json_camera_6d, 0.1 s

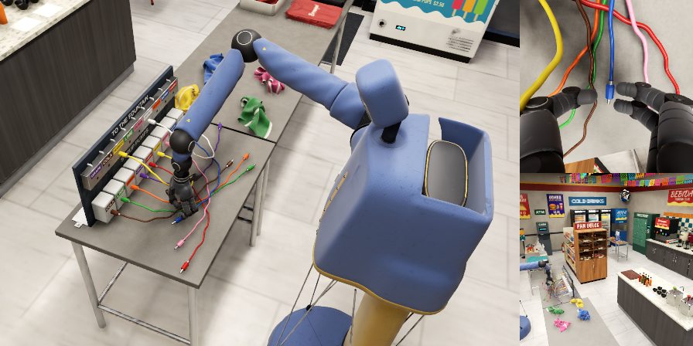R -319 151 1937, -13 73 67, 69 56 -47, 25, tips 0 -25 159, 15 23 160, -15 23 160. Base. Camera 1547, 8 -70 -71
{"arm": {"position": [-0.319, 0.151, 1.937], "rotation": [0.717, -0.399, 0.572, 0.685, 0.555, -0.471], "gripper": 0.025, "thumb": [0.000, -0.025, 0.159], "index": [0.015, 0.023, 0.160], "middle": [-0.015, 0.023, 0.160]}, "base": [0.000, 0.000, 0.000]}

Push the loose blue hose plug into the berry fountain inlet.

{"arm": {"position": [-0.320, 0.168, 1.943], "rotation": [0.717, -0.399, 0.571, 0.685, 0.555, -0.472], "gripper": 0.025, "thumb": [0.000, -0.024, 0.158], "index": [0.015, 0.023, 0.160], "middle": [-0.015, 0.023, 0.160]}, "base": [0.000, 0.000, 0.000]}
